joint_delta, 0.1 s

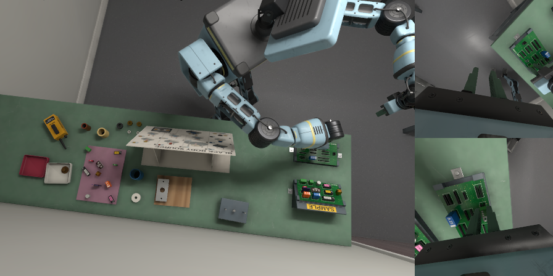R joints 107 -5 -105 62 -84 76 -162, 518 67 54, 0 0 -100, -74 67 0, 13. L joints 127 41 -106 74 -76 90 20, 579 309 235, 0 -1 -100, -21 -98 1, 25. Torso joints 465. Base. Camera 449 -508 1302, -19 13 -97, 57 82 0

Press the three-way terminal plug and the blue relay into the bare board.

R499502499503499499501487 L500500500500500500502500 B500500500
